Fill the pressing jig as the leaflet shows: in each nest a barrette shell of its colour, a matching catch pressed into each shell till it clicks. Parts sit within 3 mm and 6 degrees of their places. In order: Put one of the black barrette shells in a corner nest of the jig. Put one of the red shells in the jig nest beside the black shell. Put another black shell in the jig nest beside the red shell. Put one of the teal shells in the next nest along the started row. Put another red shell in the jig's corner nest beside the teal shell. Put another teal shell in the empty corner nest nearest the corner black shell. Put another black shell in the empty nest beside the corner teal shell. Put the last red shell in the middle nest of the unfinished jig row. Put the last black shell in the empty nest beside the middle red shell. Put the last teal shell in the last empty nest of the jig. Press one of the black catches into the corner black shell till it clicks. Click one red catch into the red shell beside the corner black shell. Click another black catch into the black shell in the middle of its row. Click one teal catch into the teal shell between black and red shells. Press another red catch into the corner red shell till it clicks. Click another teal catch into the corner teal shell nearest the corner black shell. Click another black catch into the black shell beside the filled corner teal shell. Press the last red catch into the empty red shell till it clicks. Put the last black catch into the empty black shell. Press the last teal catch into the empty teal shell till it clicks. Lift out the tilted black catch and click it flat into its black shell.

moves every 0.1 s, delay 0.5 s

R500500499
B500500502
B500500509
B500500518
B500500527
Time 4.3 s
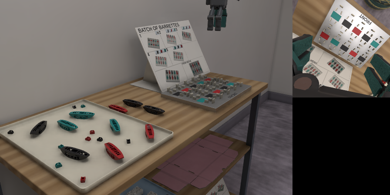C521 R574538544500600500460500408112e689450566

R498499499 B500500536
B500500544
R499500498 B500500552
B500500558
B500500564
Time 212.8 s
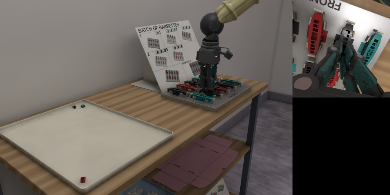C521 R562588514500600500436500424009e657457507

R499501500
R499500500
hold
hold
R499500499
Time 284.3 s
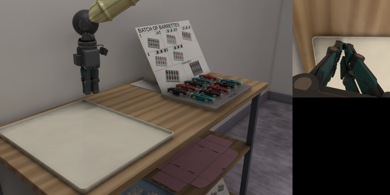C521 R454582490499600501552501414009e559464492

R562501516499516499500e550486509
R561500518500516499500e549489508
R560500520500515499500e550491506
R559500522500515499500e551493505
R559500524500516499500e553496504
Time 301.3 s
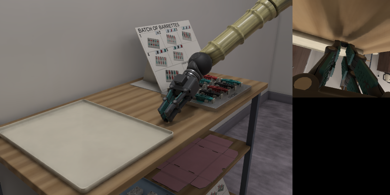C521 R518594458445553436576500435014e645493520

hold
hold
hold
hold
R500498500
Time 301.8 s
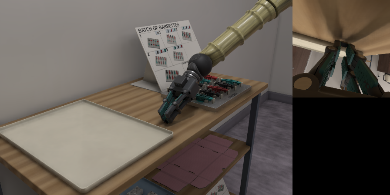C521 R518595459445553436576500435014e645493520

R500496499
R499490498502500498500
R499484498505500495500
R498483498508507492500e484452491
R497487496510517490500e477440486
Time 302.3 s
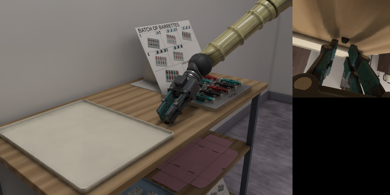C521 R519594458445553436576500435025e645493520

R498490497510521490500e465433480
R498494498508519490500e457432477
R497497499506517490500
R497499500506516490500
R497499499506516490500
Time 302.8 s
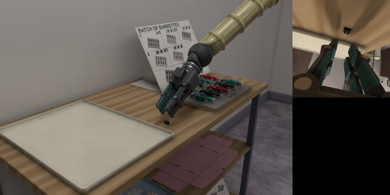C521 R518588458445563444571499429025e641481518

R497499499505517490500
R497499500504517489500
R497499501503518488500
R497499500503518488500
R497499500503518487500
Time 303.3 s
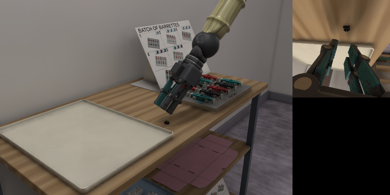C521 R517586457444578473543499410025e619448505

R497500501501519486500
R496500502500521486500
R496500503499522486500
R497501503498523485500
R498502505495526483500e449501432
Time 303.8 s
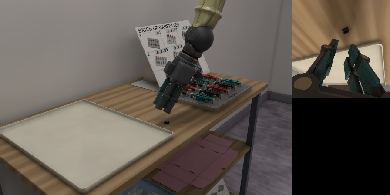C521 R515585457457590494511499401025e588424480

R498503506493530481500e454510443
R499502506494528486500e467511463
R501501505497523494500
R502500503499514499500
R502500501500505500500
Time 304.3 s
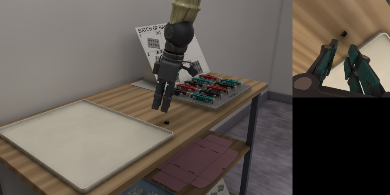C521 R514586459479598504475499403025e559414444

R500500500
hold
hold
hold
hold
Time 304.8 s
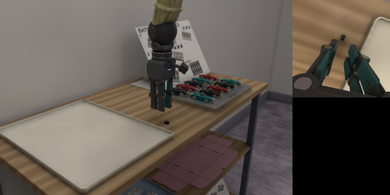C521 R513587461500600500435500424025e545417426

R500500501
hold
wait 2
R503507497500497500496
R506515495500495500500
R504524497500496500500
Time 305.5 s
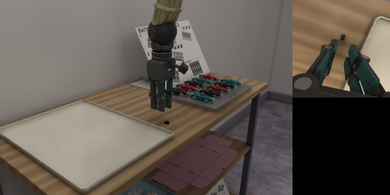C521 R513587461500600500435500424025e545417426

R501527499
R500520500
R500510500
hold
hold
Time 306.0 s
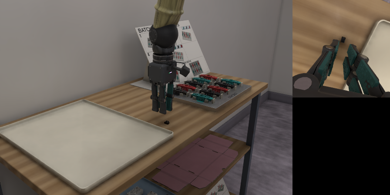C521 R514589461500600500438500422021e544419429

hold
hold
R501500500500500500479
hold
hold
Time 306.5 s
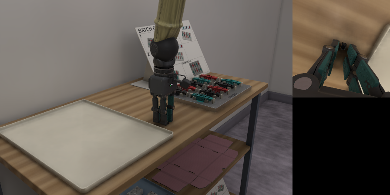C521 R515599460500600500440500420021e540425434

hold
hold
hold
R500494499
R500484499
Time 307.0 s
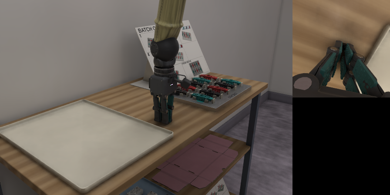C521 R515599460500600500440500420009e540425435

R504474504
R512470512
R520471523500501499500
R529475533
R535483541500501500500
R540493545
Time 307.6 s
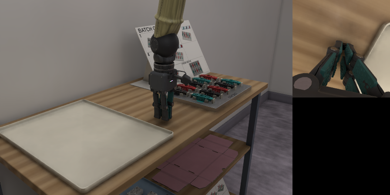C521 R515594461500600500440500420009e542423433

R542499547500501500500
R541501546500501499500
R541500547501501499500
R542500548501501499500e525504529
R542500548e525505528
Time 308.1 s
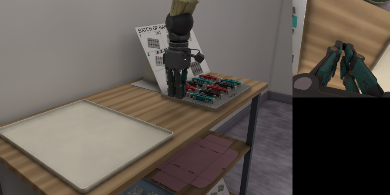C521 R529581477499600500439499421009e556413437

R542500547501501499500e527505528
R541500547501502500500e529506527
R541500547
R540501546
R536504543501501499500
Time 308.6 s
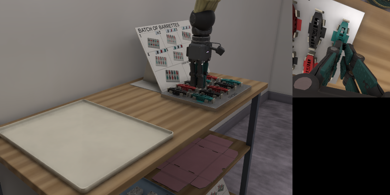C521 R552581503500600499437499422009e573413457

R529506534
R521506525
R513504514
hold
hold
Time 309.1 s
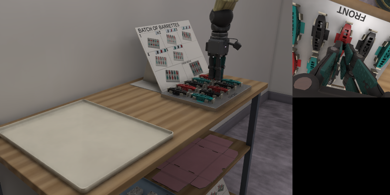C521 R575582528499600499436499423009e590417473

hold
hold
hold
R499500499
hold
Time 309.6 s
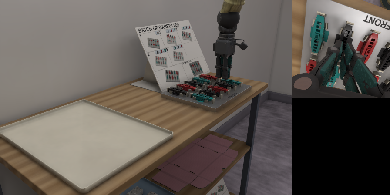C521 R583585538500600500435500424009e597421480

hold
hold
hold
hold
hold
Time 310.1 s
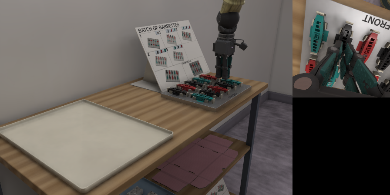C521 R583585537500600500435500424009e597421480

R499505500500499500500
R499510500
R500511500500499500500
R500508500
R500504499
R500503499
R500503499
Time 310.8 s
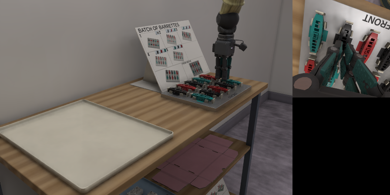C521 R582586537500600500436500423009e596422481

R500503500
R500502500
hold
hold
R499500499500500500510
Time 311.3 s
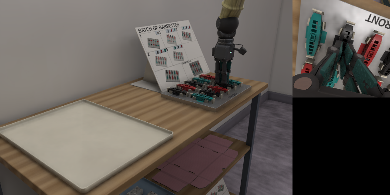C521 R583590537500600500436500423009e596424483

R499500499500500500506
hold
hold
R500499500
R500495500
R500493500
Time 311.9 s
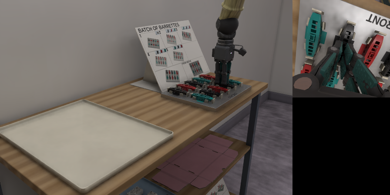C521 R583590538500600500436500423009e596425484

hold
R500499499
hold
hold
R500499499500500500485
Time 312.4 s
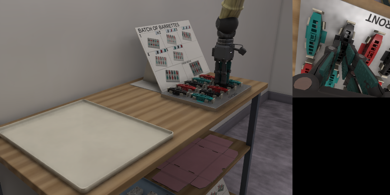C521 R582589538500600500436500423015e596424483

hold
hold
R500500500
R500501500
R500503500
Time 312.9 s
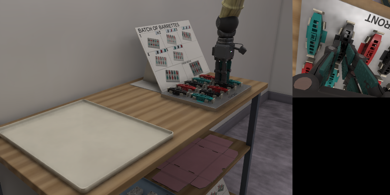C521 R583589538500600500436500423014e596424483

R500507500
R500513499
R500515499
R500515500
hold
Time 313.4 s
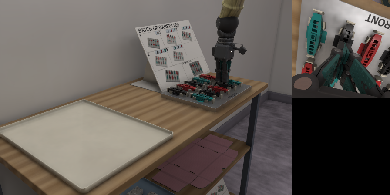C521 R583589538500600500436500423000e596424483

hold
R500517499
R500518499
R500518500
hold
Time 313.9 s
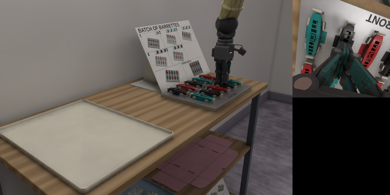C521 R583590538501600500436501423000e595425484

hold
R500509499
R500500499
R500492499
R500487499
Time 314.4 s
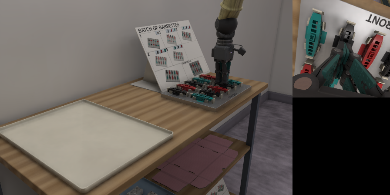C521 R583590538502600500436501423000e594426484

R500489499
hold
hold
R500500500
R501496499500500500540
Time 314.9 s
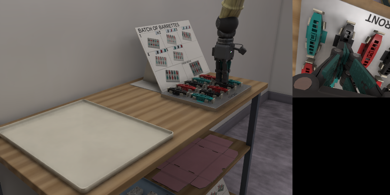C521 R583588538500600500436500423000e596424483

R500482499500500500540
R498468498500500500540
R497460497500500500540
R497459495500500500540
R496462496500500500540e500478473
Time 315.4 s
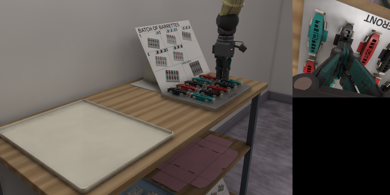C521 R583587538500600500436500423000e597422482

R496468496500500500535
R495474496
R496480496
R498489498
hold
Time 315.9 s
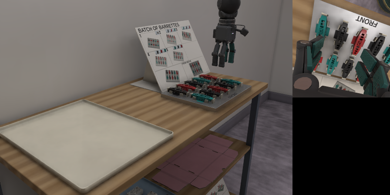C521 R582568536500600500436500423089e600412471

hold
hold
R500499499
hold
R500499499
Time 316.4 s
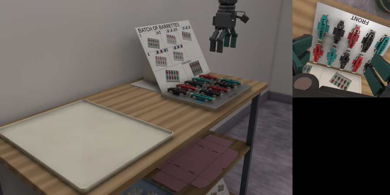C521 R580558535500600500436500423112e600405462

hold
hold
hold
hold
hold
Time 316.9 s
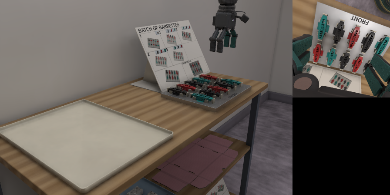C521 R580558535500600500436500423112e600405462

hold
hold
hold
hold
hold
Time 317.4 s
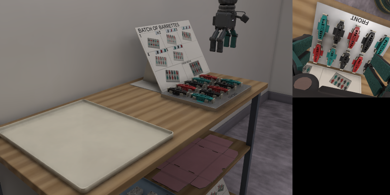C521 R580558535500600500436500423112e600405462

hold
hold
hold
hold
hold
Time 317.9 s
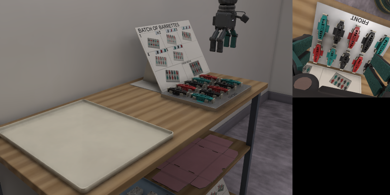C521 R580558535500600500436500423112e600405462

done
